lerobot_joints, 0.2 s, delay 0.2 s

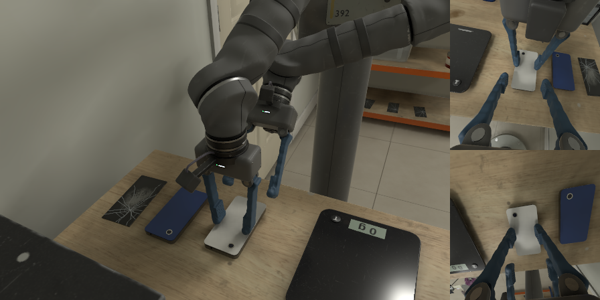R joints 114 -16 144 79 34 64 -32, 615 -317 33, 0 0 -100, -41 -91 0, 44. L joints 91 -18 -109 79 -155 76 -110, 546 -285 56, 66 -28 -70, -40 -92 0, 77. Camera 1061 -263 508, -81 -10 -58, -7 99 -7
{"right_j1.pos": 114.0, "right_j2.pos": -15.7, "right_j3.pos": 143.7, "right_j4.pos": 78.6, "right_j5.pos": 33.5, "right_j6.pos": 63.7, "right_j7.pos": -31.7, "right_grip.pos": 35, "left_j1.pos": 91.4, "left_j2.pos": -17.6, "left_j3.pos": -109.0, "left_j4.pos": 79.0, "left_j5.pos": -155.2, "left_j6.pos": 75.9, "left_j7.pos": -109.6, "left_grip.pos": 62}

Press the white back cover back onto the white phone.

{"right_j1.pos": 113.1, "right_j2.pos": -15.6, "right_j3.pos": 143.8, "right_j4.pos": 78.3, "right_j5.pos": 34.2, "right_j6.pos": 62.8, "right_j7.pos": -31.6, "right_grip.pos": 35, "left_j1.pos": 91.4, "left_j2.pos": -17.6, "left_j3.pos": -109.0, "left_j4.pos": 78.9, "left_j5.pos": -155.2, "left_j6.pos": 75.9, "left_j7.pos": -109.7, "left_grip.pos": 62}
